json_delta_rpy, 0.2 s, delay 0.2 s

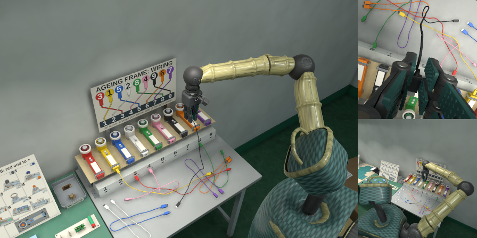R 694 -149 445, 0 1 -100, 15 99 1, 15. Camera -10 711 1464, 49 -54 -68, -73 -68 2

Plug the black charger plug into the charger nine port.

{"arm": {"position": {"x": 5.2, "y": -39.4, "z": -37.9}, "rotation": {"roll": 0.0, "pitch": 0.2, "yaw": -0.3}, "grip": 0.00}}
